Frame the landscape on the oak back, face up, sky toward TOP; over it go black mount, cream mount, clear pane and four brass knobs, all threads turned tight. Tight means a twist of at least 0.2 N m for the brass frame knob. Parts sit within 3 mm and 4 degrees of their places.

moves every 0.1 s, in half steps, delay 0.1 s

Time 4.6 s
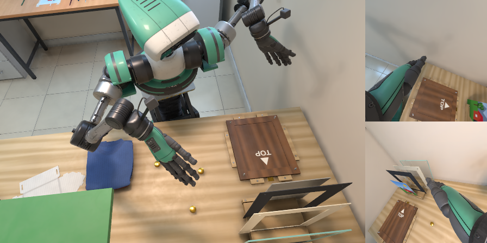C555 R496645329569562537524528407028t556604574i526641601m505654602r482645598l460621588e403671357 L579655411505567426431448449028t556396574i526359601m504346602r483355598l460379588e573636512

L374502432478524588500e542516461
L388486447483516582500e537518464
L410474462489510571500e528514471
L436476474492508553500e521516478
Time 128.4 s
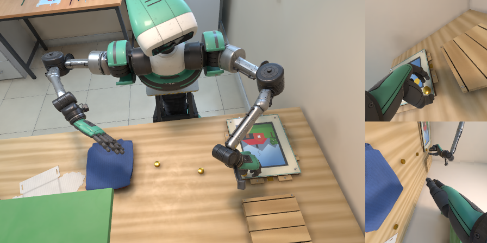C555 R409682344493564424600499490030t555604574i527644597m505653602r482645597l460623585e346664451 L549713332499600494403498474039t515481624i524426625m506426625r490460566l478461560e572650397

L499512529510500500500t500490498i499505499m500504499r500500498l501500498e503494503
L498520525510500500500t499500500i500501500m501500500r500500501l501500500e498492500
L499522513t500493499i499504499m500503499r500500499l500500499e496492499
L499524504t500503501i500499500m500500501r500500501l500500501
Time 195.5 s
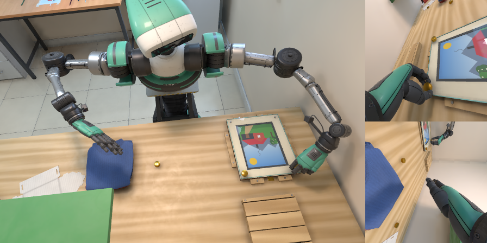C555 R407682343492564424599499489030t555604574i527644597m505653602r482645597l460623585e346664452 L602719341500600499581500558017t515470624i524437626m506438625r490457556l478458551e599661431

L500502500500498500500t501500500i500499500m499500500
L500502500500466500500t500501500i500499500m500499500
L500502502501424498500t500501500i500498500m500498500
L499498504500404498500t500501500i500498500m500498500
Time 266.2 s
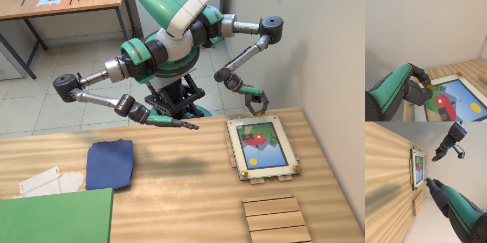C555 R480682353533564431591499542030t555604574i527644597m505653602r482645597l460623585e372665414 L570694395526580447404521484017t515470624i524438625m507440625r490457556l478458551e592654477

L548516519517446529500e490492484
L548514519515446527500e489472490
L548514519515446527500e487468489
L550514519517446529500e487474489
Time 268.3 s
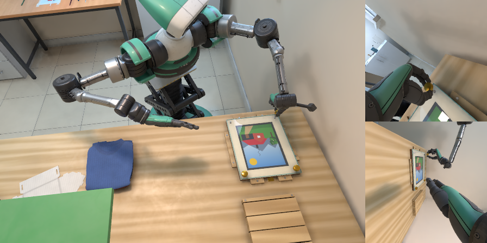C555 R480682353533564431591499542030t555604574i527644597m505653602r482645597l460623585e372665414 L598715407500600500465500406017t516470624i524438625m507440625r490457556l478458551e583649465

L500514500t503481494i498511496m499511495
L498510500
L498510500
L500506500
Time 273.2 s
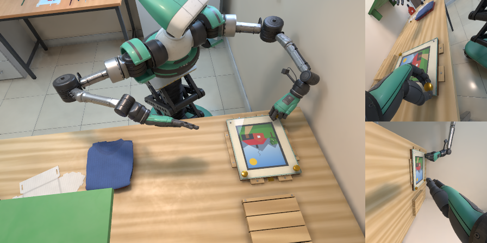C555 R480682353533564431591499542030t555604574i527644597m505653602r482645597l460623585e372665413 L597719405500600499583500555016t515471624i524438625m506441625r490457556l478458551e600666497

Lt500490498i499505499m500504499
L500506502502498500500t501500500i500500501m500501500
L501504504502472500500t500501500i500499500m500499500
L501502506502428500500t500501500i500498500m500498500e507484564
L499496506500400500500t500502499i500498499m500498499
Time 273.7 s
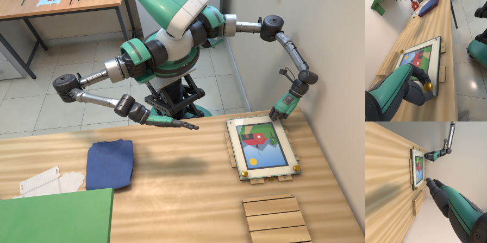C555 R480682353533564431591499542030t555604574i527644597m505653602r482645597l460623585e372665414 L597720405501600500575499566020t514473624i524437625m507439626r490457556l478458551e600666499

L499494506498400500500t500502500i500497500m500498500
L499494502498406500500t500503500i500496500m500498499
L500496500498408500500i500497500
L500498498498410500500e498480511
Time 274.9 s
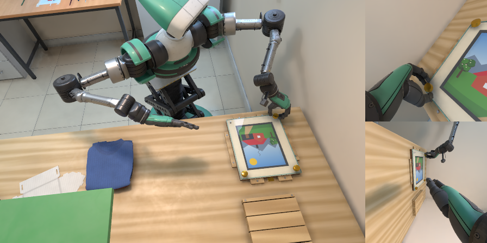C555 R480682353533564431591499542030t555604574i527644597m505653602r482645597l460623585e372665413 L597718406499600499402499521027t514476624i524433625m507435625r490457556l478458551e599657496

L498502500502380500500t501500500i500499500m500497500r500501502e460496396
L499500502502380500500m500497500r500502506l501502505e449470401
L499500502502380500500r500501504l501501504e440456408
L502496500500380498500t500499500i500499500e443474419
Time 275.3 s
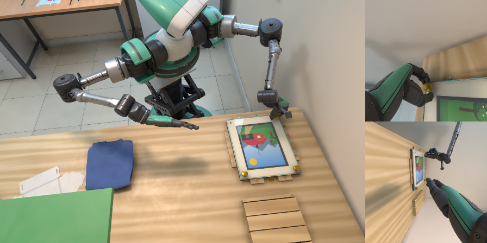C555 R480682353533564431591499542030t555604574i527644597m505653602r482645597l460623585e372665413 L597719406500600500421500439029t515476624i524432625m507432625r490459560l478460554e591655475

L500500500500402498500r500500502l501502503e459502442
L500500498500448500500
L500498500r500500502l501501503
Lr500500502
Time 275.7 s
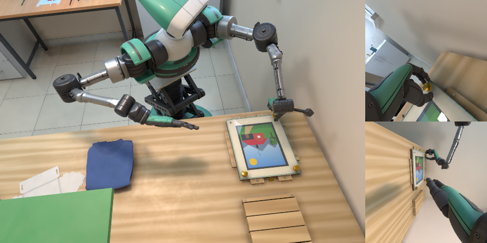C555 R480682353533564431591499542030t555604574i527644597m505653602r482645597l460623585e372665414 L597719405500600500466500406028t515475624i524432625m507432625r490459562l479462557e582653463

Lr500500502
Lr500500502l500499501
Lt500498500i500502500m500502500r500501502
Lt500495500i500504500m500505500
L500500500
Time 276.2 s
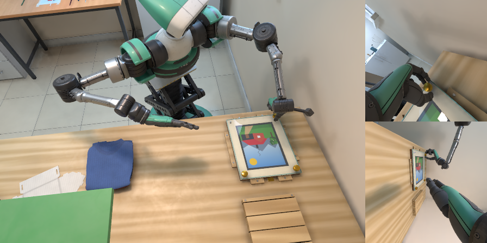C555 R480682353533564431591499542030t555604574i527644597m505653602r482645597l460623585e372665414 L597719406500600500465500406028t515475624i524432625m507432625r490459565l479461559e582653463

L500500500500502500500t500496500i500504500m500505500
L500500500500508500500t500501500i500504500m500500499
L500500500500544500500i500504500e509476518
L500500500500588502500i499505500
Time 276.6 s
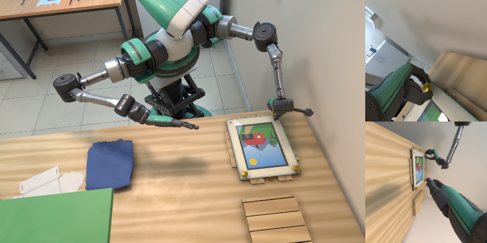C555 R480682353533564431591499542030t555604574i527644597m505653602r482645597l460623585e372665414 L597719406500600500463500407021t515472625i524437625m507435626r490460566l479461559e582653463

L498498500500614502500t500492498i499502499m499505499
L498496500500620500500t501484496i498506498m499509498r500500497l500500498e531458569
L498498500500620500500t502476492i498510496m499512496
L498498500500620502500m500510496r500500497l501500497
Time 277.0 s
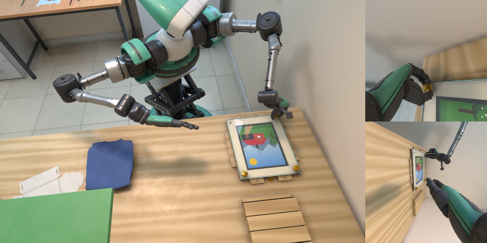C555 R480682353533564431591499542030t555604574i527644597m505653602r482645597l460623585e372665413 L597719406500600500410500456019t516471624i524438625m506437625r490460565l479461559e588645474

L499500502500622502500t501478492i499510496m500510495r500500497e543508609
L500500502500622502500t500478493r500500497l501499498
L500500502500620502500t499479493m500510496r500500497l500500498
L501502504500618502500
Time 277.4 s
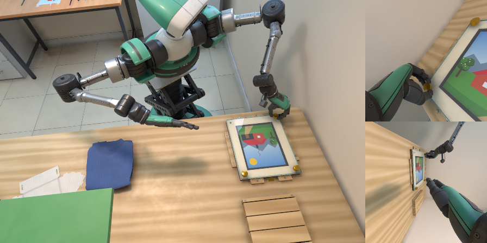C555 R480682353533564431590499543030t555604574i527644597m505653602r482645597l460623585e372665414 L596719406499600501409499542016t517470624i524439625m506437624r490460561l479461556e596645495

L501502504498608500500r500500497l500500498e513526577
L503502503499594502500
L503502503499584502500
L504502501499580502500t499479493m500511496r500499498l500499498
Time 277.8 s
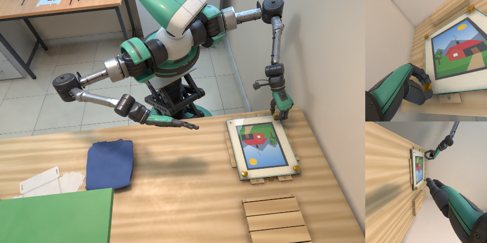C555 R480682353533564431591499542030t555604574i527644597m505653602r482645597l460623585e372664414 L596719406501600501465499594016t516469624i524439625m506437625r490460559l479460553e599649511

L504502501500578502500e507546504
L504502501500580502500e509562487
L504504501501584504500i498509497r499499499l500499499e507564471
L504504501503594503500
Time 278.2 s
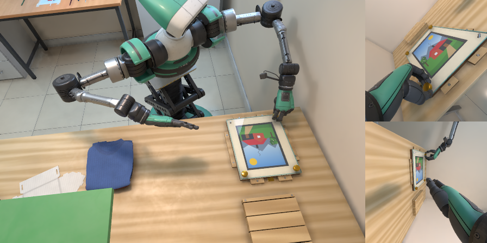C555 R480682353533564431591499542030t555604574i527644597m505653602r482645597l460623585e372665413 L596719406502600500523500597016t516469624i524439625m506437625r491459557l479459551e600658512

L504504501503604503500
L502504500501592504500t498479493m500511495r500498500
L502504500501552504500
hold
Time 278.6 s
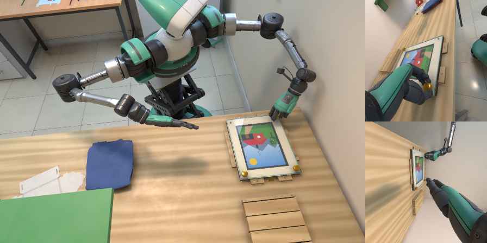C555 R480682353533564431591499542030t555604574i527644597m505653602r482645597l460623585e372665414 L597719406501600499579499561016t516469624i525439625m506437625r490458556l478459551e600665500

hold
hold
Lt499488497i499505499m500506498
L502504500502488501500t500499500i500501500m500501500
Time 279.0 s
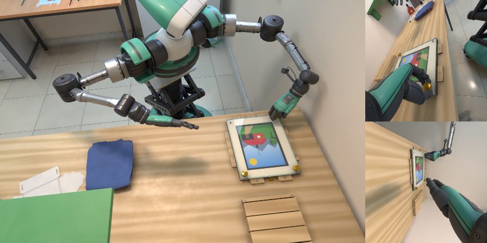C555 R480682353533564431591499542030t555604574i527644597m505653602r482645597l460623585e372665414 L597719406501600499584500555016t516469624i524439625m506437625r490457556l478459551e600666498

L502504500502450501500t500501500i500499500m500499500
L502502501500410500500t500501500i500498500m500498500
L500498502500396500500t500501500i500498500m500498500e504476573
L500496500498402500500t500502500i499498500m500498500
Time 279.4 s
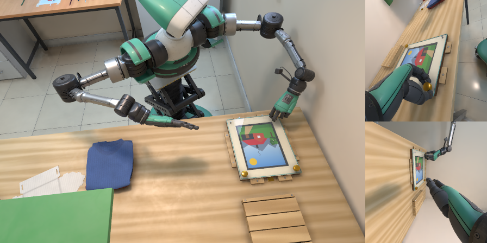C555 R480682353533564431591499542030t555604574i527644597m505653602r482645597l460623585e372665414 L597719406501600501569499573020t516471625i525437625m506436625r490457556l478459551e601665506

L500496498498410500500t500504499i499498499m500497499
L498498500498412500500i499497499
L498498500500412500500t500502500i500498500m500499500
L500500498500406498500r500501502l500501501
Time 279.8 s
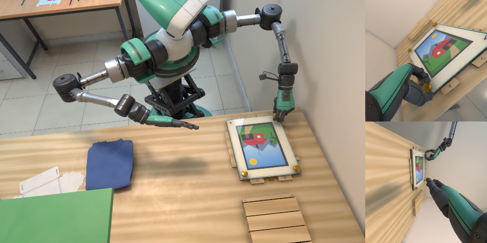C555 R480682353533564431591499542030t555604574i527644597m505653602r482645597l460623585e372665414 L596719406500600500499500600026t516474624i524434625m506432624r490457556l478459551e601660514

L500500498500400498500r500500503l501502503
L501498496500392498500i500499500r500502506l500502505
L501498498500384498500i499499500m500499500r500501503e496488415
L501498498501380498500r500501502
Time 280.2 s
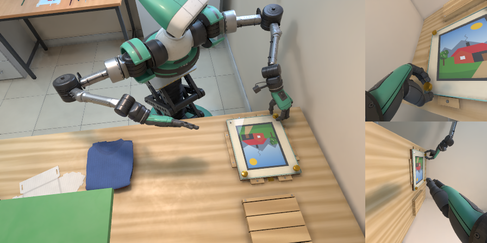C555 R480682353533564431591499542030t555604574i527644597m505653602r482645597l460623585e372665414 L596719406499600500434500575028t515475624i525432625m506432625r490458559l479460554e601659508

L501498498501380498500r500500502l501500502e479492390
L500496498501380498500r500500503
L500498502501380498500r500500502e464502394
L499502502502380500500r500500502l500500502e457488399
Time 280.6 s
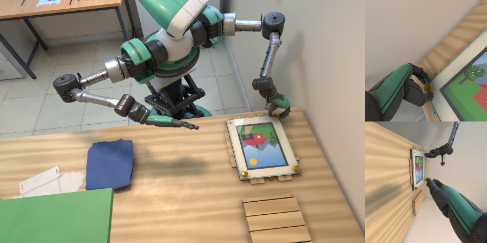C555 R480682353533564431591499542030t555604574i527644597m505653602r482645597l460623585e372665414 L597719405500600499401500510028t515475624i524432625m506431625r490459562l478461557e597657487

L498502500502380500500e446464404
L500500500502378500500l500500502e439464412
L502496500500384500500r500501501e445482427
L500498500500424500500
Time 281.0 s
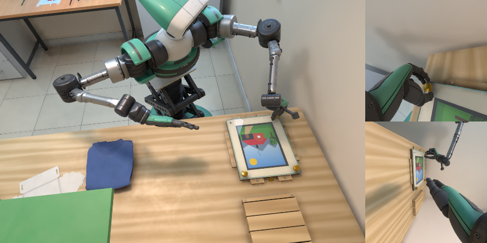C555 R480682353533564431591499542030t555604574i527644597m505653602r482645597l460623585e372665414 L597720406500600500428500431028t515475624i524432625m506431625r490459565l479461559e586652468

L498500500500470500500r500501501
hold
hold
Lt500498500i500501500m500501500
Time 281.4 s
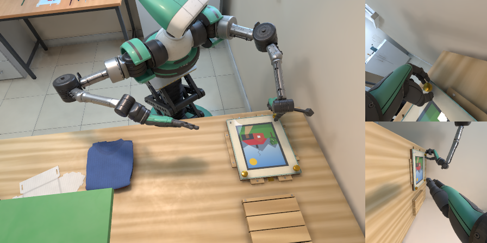C555 R480682353533564431591499542030t555604574i527644597m505653602r482645597l460623585e372665414 L597719406500600500466500406028t515475624i524432625m506431625r490460566l479461559e582653463

Lt500495500i500504500m500504500
L500500500500502500500
L500500500500510500500t499495500i500504500m500504500
L500500500500550500500t499501500i500504500m500504500
L500500500500592502500i500504500m500499500e523462544
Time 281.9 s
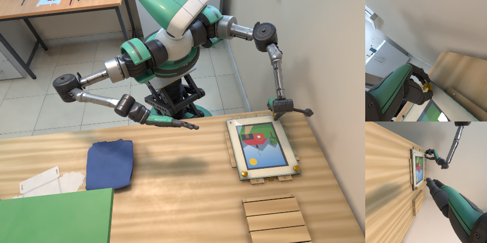C555 R480682353533564431591499542030t555604574i527644597m505653602r482645597l460623585e372665414 L597720406500600500463500407021t516471625i524435625m506435625r490460566l479461559e582652463

L500498502500614502500t500496499i500501500m500501500
L498496500500620500500t501486496i499504498m500505498r500500498l500500498e532458570
L498498500500620500500t502478493i499507497m500509496r500500497l501500497
L499498502502622501500t501476492i499509497m500510496
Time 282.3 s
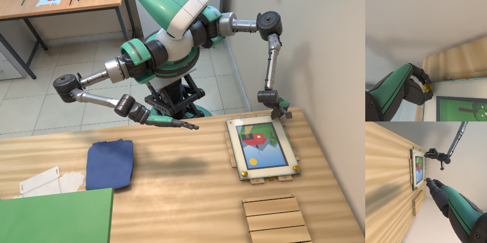C555 R480682353533564431591499542030t555604574i527644597m505653602r482645597l460623585e372665413 L597720405500600500409500458019t516471624i524438625m506436625r490460566l479461559e588645475

L499500504502622501500t500478492r500500497l501499497
L501500504500620502500r500500497
L501500504499620502500l500500498
L503500503499618502500t499480493r500500497l500500498
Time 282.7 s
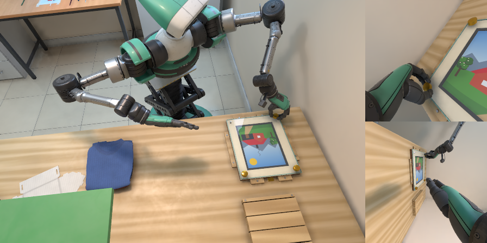C555 R480682353533564431591499543030t555604574i527644597m505653602r482645597l460623585e372665414 L596720406500600501410499544016t517468624i524438625m506436625r490460562l479460555e596644495

L503500503498606500500
L505502503500592502500r500499497l500499498
L505502503500584502500e505514528
L504502501499580502500
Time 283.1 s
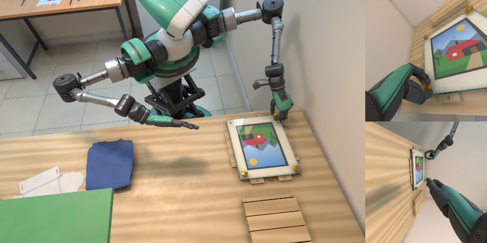C555 R480682353533564431591499543030t555604574i527644597m505653602r482645597l460623585e372665414 L596719406501600500459500591016t517468624i524438625m506436625r490460559l479460554e599650511

L504502501499578502500r499499499l500499498e507544502
L504502501501580504500e509564487
L504502501503584503500e507568471
L504504501503594503500r500499499
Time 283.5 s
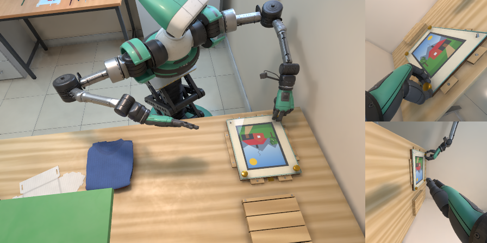C555 R480682353533564431591499542030t555604574i527644597m505653602r482645597l460623585e372665414 L596719406501600500524500597016t517468624i524438625m506436625r490459557l478459551e600658512

L504504501501606504500
L504504499501590504500
L502504500501546504500
hold
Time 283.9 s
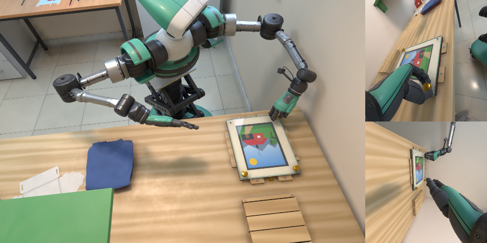C555 R480682353533564431591499542030t555604574i527644597m505653602r482645597l460623585e372665413 L597719406501600500580500560016t517468624i524438625m506436624r490458556l478458551e600666500

hold
Lt498485495i499506498m500507497r500499500
L502504500502490501500t499495498i499502499m500503499
L502502500502450500500t500501500i500499500m500499500r500501500e504490542
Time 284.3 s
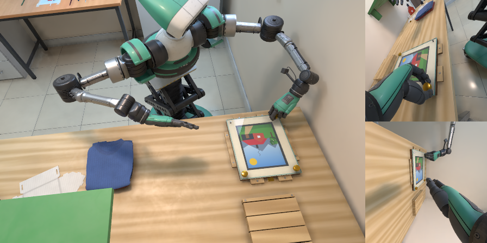C555 R480682353533564431591499542030t555604574i527644597m505653602r482645597l460623585e372665413 L597719406500600499583500556016t517468624i524438625m506436624r490457556l478458551e600666498

L502500500502410500500t500501500m500499500r500501500
L500498500500398500500t500501500i500498500m500498500
L500498500498402500500t500502500i500498500m500498500e499476556
L500496500498408500500t500503500i500497500m500498500
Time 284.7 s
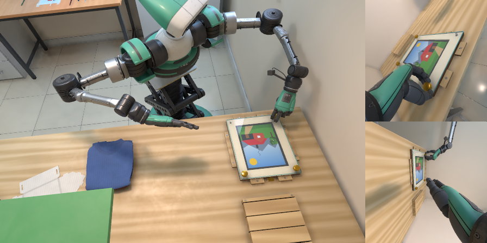C555 R480682353533564431591499542030t555604574i527644597m505653602r482645597l460623585e372665414 L597719406501600501538499592021t517471624i524436625m506433625r490458556l478458551e601664509

L500496500498412500500t501503500i500498500
L498500500500412500500m500501500
L500500498500406498500t499502500m500501500r500500503l500500503
L499498496500400498500i499499500m499500500r500501504l500501503
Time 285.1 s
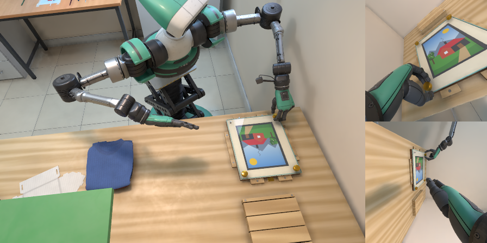C555 R480682353533564431591499542030t555604574i527644597m505653602r482645597l460623585e372664414 L596719407500600501483499599026t517473624i524433625m506432625r490458556l478458551e601660515

L501498496500392498500m500499500r500501503
L501498498500384498500r500500502l501502503e496490415
L501498498501380498500t499501500r500500502l501502503
L501498498501380498500i500499500l500500502e479492390
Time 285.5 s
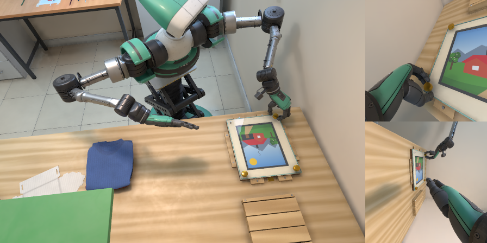C555 R480682353533564431591499542030t555604574i527644597m505653602r482645597l460623585e372665413 L596719406499600499420499560028t516474624i524432625m506431625r490459560l478460554e600658504

L500498498501380498500r500500502l500500502
L500498502501380498500r500500502l500500502e463502392
L499502502504380499500e455484400
L498500500502380500500r500500502l500500502e446462404
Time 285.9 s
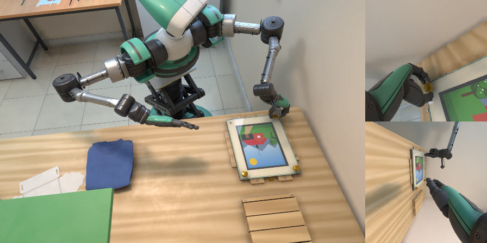C555 R480682353533564431591499542030t555604574i527644597m505653602r482645597l460623585e372664414 L597719406500600499405500468029t515475624i524431625m506431625r490459563l478461557e595658482

L500498500500380500500r500500502e444468413
L500500500500384500500e447488428
L500498500500424500500l501500501
L498500500500470500500r500501501
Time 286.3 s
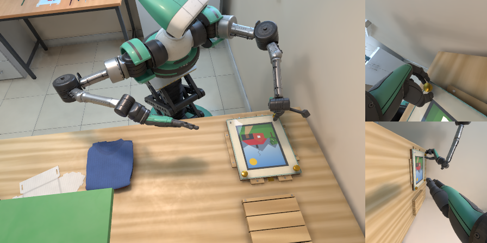C555 R480682353533564431591499542030t555604574i527644597m505653602r482645597l460623585e372665414 L597720406500600500460500408029t515475624i524431625m506431625r490459565l478461559e584652465

hold
hold
Lt500499500i500501500m500502500
Lt500496500i500503500m500504500
L500500500500502500500m500504500
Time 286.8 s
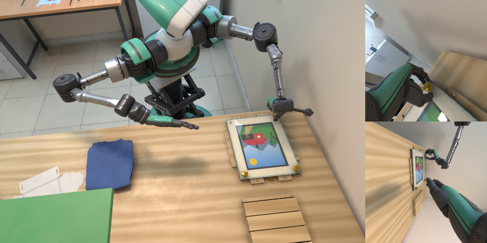C555 R480682353533564431591499542030t555604574i527644597m505653602r482645597l460623585e372665414 L597720406500600500465500406029t515475624i524431625m506432625r490460566l479461560e582653463

Lt500496500i500503500m500505500
L500498502500502500500t500497500i500503500m500505500
L500498502500510500500t500497500i500503500m500499500
L502500500500548500500t500501500i500504500
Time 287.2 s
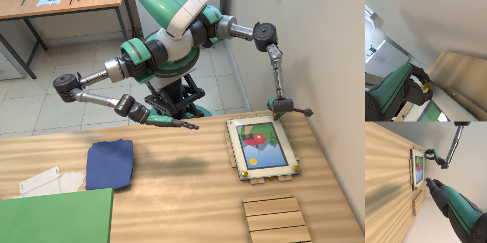C555 R480682353533564431591499542030t555604574i527644597m505653602r482645597l460623585e372665414 L597720406500600500464500407021t515472624i524435625m506436626r490460566l479461560e582653463

L500500498500590502500e520462538
L498498500502614501500t500493498m500507498r500500499l500500499
L498496500502620500500t501483495i499505498m500510497r500500497l500500497
L498498500500620500500t501476493i498509497m499513496e537470584
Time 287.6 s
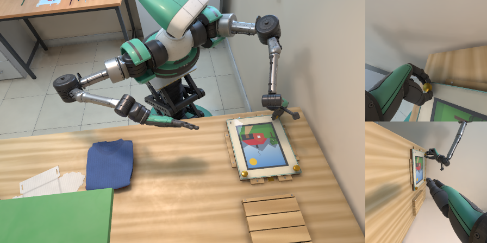C555 R480682353533564431591499543030t555604574i527644597m505653602r482645597l460623585e372665413 L597720406500600500421500439021t516472624i524438625m506435625r490460566l479461559e586647471

L499498502500620502500m499511496r500500497
L499500504500622502500t500478493r500500497l501499498e543510609
L501500504500622502500i499509497l501499498
L501500504500622502500r500500497l501499498
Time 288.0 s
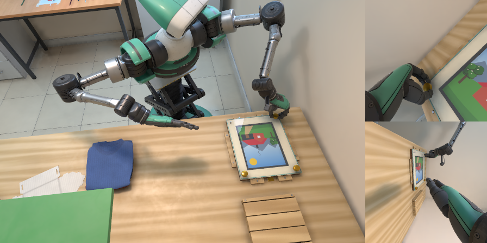C555 R480682353533564431591499542030t555604574i527644597m505653602r482645597l460623585e372665414 L596720406500600501403500523017t517469624i523438625m506437625r490460562l479461556e594644490

L501502504500618502500r500500497l500500498e518526599
L503502505499606502500
Re502498500 L503502505499592502500t499480492r500499497l500500498e504514550
L503502503499584502500
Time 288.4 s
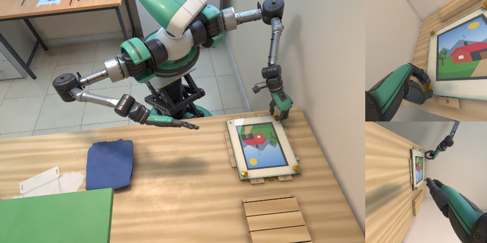C555 R480682353533564431591499543030t555604574i527644597m505653602r482645597l460623585e372664414 L596719406500600501445499583017t517469624i523438625m506437625r491460559l479460554e599649509

L505502503500578502500
L504502501500578502500t499480493m500512495r499499499l500499499e507548504
L504502501501582504500e509566487
L505502503501584504500e507566471
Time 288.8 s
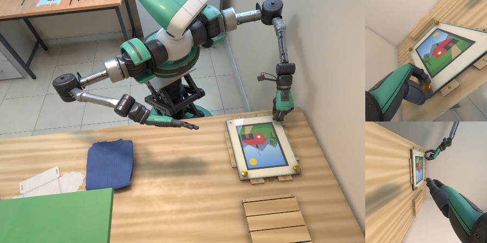C555 R480682353533564431591499542030t555604574i527644597m505653602r482645597l460623585e372664414 L596719406502600500510500600017t517469624i523438625m506437625r490459557l479460552e600654513

L505504503503594503500t498480493r500498499l500499499
L504504501503606503500
L504504501501588504500
L502504500501546504500
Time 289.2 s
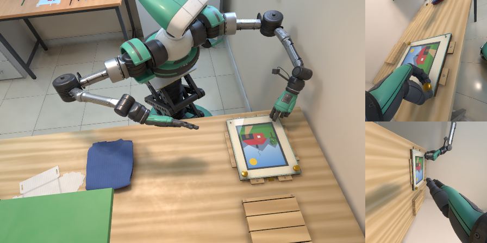C555 R480682353533564431591499542030t555604574i527644597m505653602r482645597l460623585e372664414 L596719406501600500570499571017t516469624i523438625m506437625r490457556l478458551e600665503

hold
hold
hold
Lt499490497i499504499m500506498
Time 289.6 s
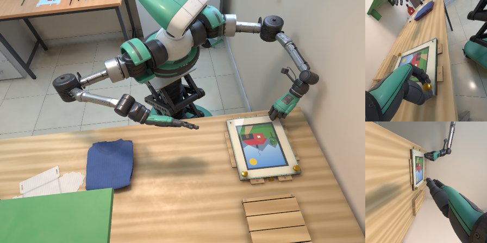C555 R480682353533564431591499542030t555604574i527644597m505653602r482645597l460623585e372664414 L597719406501600500584500555016t516469624i523438625m506437625r490457556l478458551e600666498

L502504500500488502500t501500500i500499500m500501500
L504502499502450500500t500501500m500499500
L504502499502410500500t500501500i500498500m500498500e505482573
L500498502500398500500t500502500i500498500m500498500
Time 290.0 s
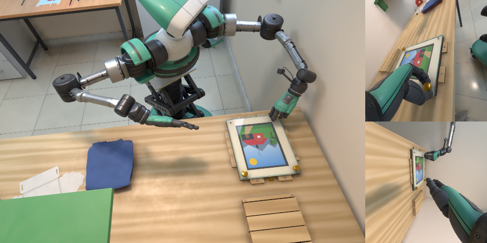C555 R480682353533564431591499542030t555604574i527644597m505653602r482645597l460623585e372664414 L597720406501600501569499572020t516471624i524436625m506435625r490457556l478458551e600666501

L500496502498402500500t500503500i500498500m500498500
L500496500498408500500t500503500i500498500m500497500
L500498498498412500500
L498498499500412500500m500499500r500501501l500501501
